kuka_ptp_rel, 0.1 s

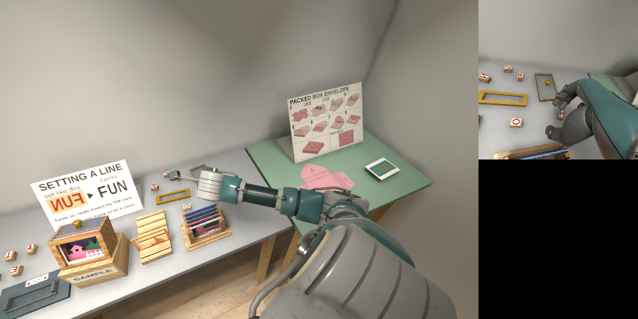R joints 8 49 -25 108 7 -73 94, 521 -321 140, 26 14 -96, 60 -80 5, 36, tips 15 21 125, 24 72 126, 7 73 125, -9 40 65, -21 39 59. Torso joints 872. Base. Camera 107 -65 775, 47 -51 -72, -74 -68 0

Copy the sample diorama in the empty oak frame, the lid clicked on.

PTP_REL {A1 2.85, A2 -1.97, A3 -0.26, A4 -3.84, A5 -1.21, A6 -1.59, A7 0.88}
GRIP(36.3)
